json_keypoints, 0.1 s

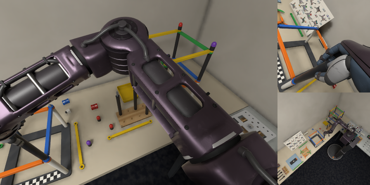R 402 213 1119, 1 2 -100, 86 51 2, 13, tips 12 25 104, 21 49 105, 5 51 105, -8 36 47, -17 33 44. Base. Head -23 47. Camera 125 -31 1480, 63 -26 -73, -39 -92 0
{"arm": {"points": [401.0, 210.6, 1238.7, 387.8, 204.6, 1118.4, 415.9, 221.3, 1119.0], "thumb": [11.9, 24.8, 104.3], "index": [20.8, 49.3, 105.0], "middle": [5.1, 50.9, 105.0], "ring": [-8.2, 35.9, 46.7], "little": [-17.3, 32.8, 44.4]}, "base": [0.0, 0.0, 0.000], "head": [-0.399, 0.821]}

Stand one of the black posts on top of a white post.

{"arm": {"points": [400.9, 210.5, 1234.8, 393.2, 207.8, 1114.7, 410.4, 218.0, 1115.0], "thumb": [13.3, 38.1, 100.3], "index": [19.0, 41.8, 102.3], "middle": [4.7, 44.4, 102.3], "ring": [-8.4, 35.4, 47.1], "little": [-16.8, 32.8, 44.7]}, "base": [0.0, 0.1, 0.000], "head": [-0.399, 0.823]}
